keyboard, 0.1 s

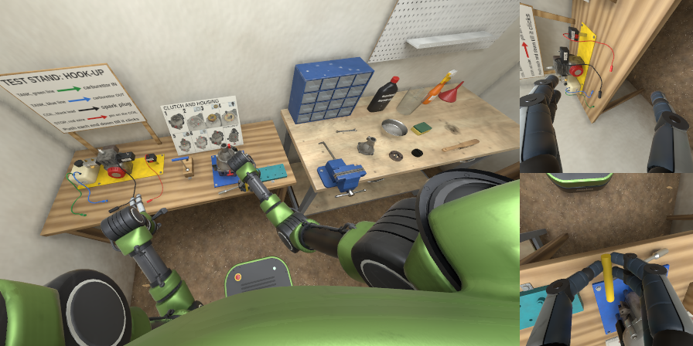R -66 814 415, -22 97 -5, -96 -22 -18, 7, tips 0 -12 144, 12 13 146, -12 13 146. L -457 686 236, -46 65 61, 39 76 -51, 126, tips 0 75 145, 12 -74 147, -12 -74 147. Base. Head -12 58. Camera 1704, 0 85 53, 100 0 0

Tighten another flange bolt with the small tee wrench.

R> r5 w3 i1 q1 l2 x7
